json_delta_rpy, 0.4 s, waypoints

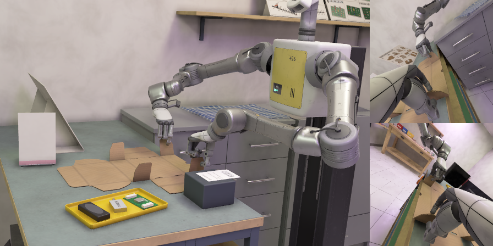R 555 -150 46, 5 16 -99, 11 98 17, 10, tips 17 32 122, 18 70 124, 7 47 80, -11 43 71. L 524 103 45, 8 -14 -99, -34 93 -16, 10, tips 17 -32 122, 18 -69 124, 7 -47 80, -11 -43 71. Base. Camera 1139 1469 522, -37 -90 -22, -93 36 6

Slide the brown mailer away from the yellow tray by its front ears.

{"right": {"position": {"x": 0.5, "y": 3.9, "z": -6.7}, "rotation": {"roll": -0.5, "pitch": 0.0, "yaw": -0.5}, "thumb": {"thumb_x": 0.3, "thumb_y": -0.4, "thumb_z": 0.2}, "index": {"index_x": 0.3, "index_y": 0.2, "index_z": 0.2}, "middle": {"middle_x": 0.0, "middle_y": 0.0, "middle_z": 0.2}, "ring": {"ring_x": 0.0, "ring_y": 0.0, "ring_z": 0.1}}, "left": {"position": {"x": 1.3, "y": -1.1, "z": -5.6}, "rotation": {"roll": -0.5, "pitch": 0.0, "yaw": 0.0}, "thumb": {"thumb_x": -0.5, "thumb_y": 0.4, "thumb_z": 0.1}, "index": {"index_x": -0.2, "index_y": 0.0, "index_z": 0.0}, "middle": {"middle_x": -0.1, "middle_y": -0.1, "middle_z": 0.3}, "ring": {"ring_x": 0.0, "ring_y": 0.0, "ring_z": 0.1}}, "base": {"forward": 0.2, "left": 0.0, "turn_left": 0.0}}
